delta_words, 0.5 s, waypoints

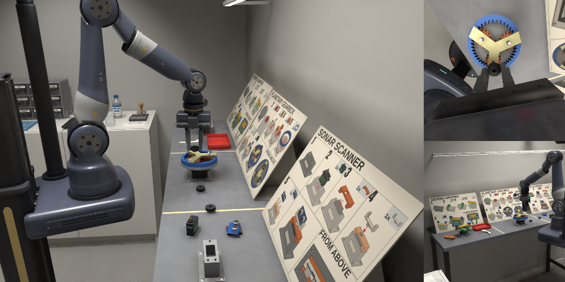R -63 401 1077, -1 100 -1, 100 1 -6, 29. Base. Camera 529, 0 33 94, 100 1 0

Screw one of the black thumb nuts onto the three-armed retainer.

R left 2 down 9 away 4 ccw 1 close 9 B500500500
